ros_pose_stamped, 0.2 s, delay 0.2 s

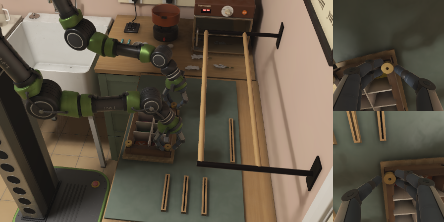R 602 -123 85, -4 0 -100, -100 -3 4, 28, tips 0 -23 146, 12 22 146, -12 22 147. L 603 115 84, -4 1 -100, 94 -34 -4, 23, tips 0 21 144, 12 -20 146, -12 -19 146. Base. Camera 682 -977 1091, -7 72 -69, 99 11 1
right_pose: {position: {x: 0.6022, y: -0.1235, z: 0.0853}, orientation: {x: 0.717, y: -0.697, z: -0.013, w: 0.012}}
right_gripper: {position: 0.0282}
right_thumb: {thumb_x: 0.0000, thumb_y: -0.0232, thumb_z: 0.1458}
right_index: {index_x: 0.0115, index_y: 0.0220, index_z: 0.1462}
right_middle: {middle_x: -0.0115, middle_y: 0.0222, middle_z: 0.1466}
left_pose: {position: {x: 0.6027, y: 0.1151, z: 0.0845}, orientation: {x: -0.819, y: -0.574, z: 0.012, w: 0.016}}
left_gripper: {position: 0.0230}
left_thumb: {thumb_x: 0.0000, thumb_y: 0.0209, thumb_z: 0.1442}
left_index: {index_x: 0.0115, index_y: -0.0196, index_z: 0.1458}
left_middle: {middle_x: -0.0115, middle_y: -0.0188, middle_z: 0.1455}
base: {forward: 0.0000, left: 0.0000, turn_left: 0.000}

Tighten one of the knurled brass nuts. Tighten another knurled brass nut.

right_pose: {position: {x: 0.6024, y: -0.1242, z: 0.0855}, orientation: {x: 0.719, y: -0.695, z: -0.013, w: 0.011}}
right_gripper: {position: 0.0257}
right_thumb: {thumb_x: 0.0000, thumb_y: -0.0212, thumb_z: 0.1458}
right_index: {index_x: 0.0115, index_y: 0.0210, index_z: 0.1462}
right_middle: {middle_x: -0.0115, middle_y: 0.0202, middle_z: 0.1466}
left_pose: {position: {x: 0.6023, y: 0.1152, z: 0.0837}, orientation: {x: -0.817, y: -0.577, z: 0.011, w: 0.016}}
left_gripper: {position: 0.0266}
left_thumb: {thumb_x: 0.0000, thumb_y: 0.0228, thumb_z: 0.1452}
left_index: {index_x: 0.0115, index_y: -0.0204, index_z: 0.1470}
left_middle: {middle_x: -0.0115, middle_y: -0.0216, middle_z: 0.1464}
base: {forward: 0.0002, left: 0.0001, turn_left: 0.000}
